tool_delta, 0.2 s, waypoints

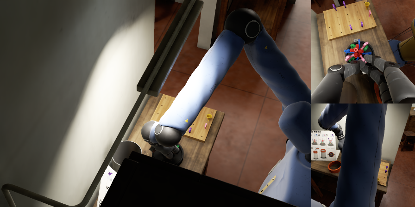R 67 1558 1036, 22 91 34, 76 6 -65, 0, tips 0 -5 174, 15 11 178, -15 2 175. Camera 1655, 1 78 63, 100 -2 0

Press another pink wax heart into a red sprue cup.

R500501500500500500501t500522487i500478490m500486492
